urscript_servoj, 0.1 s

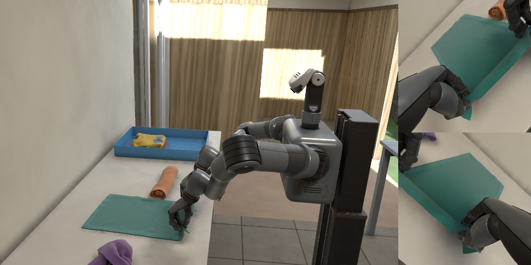R joints 45 60 -65 127 40 -75 73, 490 -100 856, -19 1 -98, 98 11 -19, 0, tips 18 44 122, 25 59 126, 6 57 124, -13 51 121. L joints 101 63 -125 127 47 -41 93, 496 104 858, -20 1 -98, -96 21 20, 1, tips 16 -42 122, 25 -58 125, 6 -60 125, -13 -53 121. Torso joints 628. Base. Camera 332 1263 1605, 9 -95 -30, -99 -11 3
servoj([0.7902, 1.0499, -1.1426, 2.2241, 0.6955, -1.3034, 1.2726]) # right
rq_move(255) # right
set_thumb([0.018, 0.044, 0.122]) # right
set_index([0.025, 0.059, 0.126]) # right
set_middle([0.006, 0.057, 0.124]) # right
set_ring([-0.013, 0.051, 0.121]) # right
servoj([1.7644, 1.1077, -2.1782, 2.2149, 0.8243, -0.7090, 1.6259]) # left
rq_move(253) # left
set_thumb([0.016, -0.042, 0.122]) # left
set_index([0.025, -0.058, 0.125]) # left
set_middle([0.006, -0.060, 0.125]) # left
set_ring([-0.013, -0.053, 0.121]) # left
set_torso([0.628])
set_base([0.000, 0.000, 0.0000])

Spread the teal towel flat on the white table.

servoj([0.8451, 1.0132, -1.1111, 2.1182, 0.8830, -1.3155, 1.1832]) # right
set_thumb([0.021, 0.070, 0.107]) # right
set_index([0.023, 0.036, 0.115]) # right
set_middle([0.006, 0.048, 0.120]) # right
servoj([1.7984, 1.0410, -2.1511, 2.1088, 1.1481, -0.6749, 1.4079]) # left
rq_move(255) # left
set_thumb([0.021, -0.069, 0.108]) # left
set_index([0.023, -0.039, 0.116]) # left
set_middle([0.006, -0.048, 0.119]) # left
set_torso([0.627])
set_base([0.000, 0.000, -0.0001])
